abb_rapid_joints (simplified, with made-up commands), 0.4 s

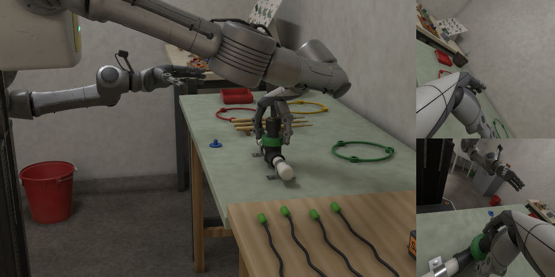R joints 60 34 -70 63 -69 72 89, 588 -62 78, -1 -2 -100, -50 87 -1, 65, tips 12 10 134, 25 91 135, 7 91 135, -11 44 71. L joints -35 5 -2 128 -131 8 -137, 429 196 191, 78 -62 -7, -62 -78 -3, 104, tips 9 10 133, 25 -112 135, 7 -113 135, -11 -113 131. Torso joints 772. Camera 149 -1342 500, 20 93 -30, 98 -21 -2
T_ROB_R: MoveAbsJ [59.7,34.2,-69.6,63.4,-69.4,72.5,89.1], v10, fine, tool0;
T_ROB_R: g_MoveTo 64.6;
T_ROB_R: Set_thumb [12.0,10.2,133.6];
T_ROB_R: Set_index [25.4,90.9,135.3];
T_ROB_R: Set_middle [6.9,91.0,135.4];
T_ROB_R: Set_ring [-10.5,43.7,71.4];
T_ROB_L: MoveAbsJ [-35.1,5.3,-2.4,128.0,-131.0,8.2,-136.7], v10, fine, tool0;
T_ROB_L: g_MoveTo 103.7;
T_ROB_L: Set_thumb [8.8,9.9,133.1];
T_ROB_L: Set_index [24.9,-112.5,134.8];
T_ROB_L: Set_middle [6.5,-112.5,135.3];
T_ROB_L: Set_ring [-11.4,-113.2,131.3];
Set_torso [771.7];

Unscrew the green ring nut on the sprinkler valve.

T_ROB_R: MoveAbsJ [56.3,40.2,-68.6,74.2,-73.9,56.6,111.8], v150, fine, tool0;
T_ROB_R: g_MoveTo 64.3;
T_ROB_R: Set_thumb [12.1,10.0,133.5];
T_ROB_R: Set_index [25.3,91.1,135.4];
T_ROB_R: Set_middle [6.6,91.4,135.2];
T_ROB_R: Set_ring [-10.6,43.6,71.0];
T_ROB_L: MoveAbsJ [-35.0,5.1,-2.3,127.9,-131.1,8.3,-136.8], v10, fine, tool0;
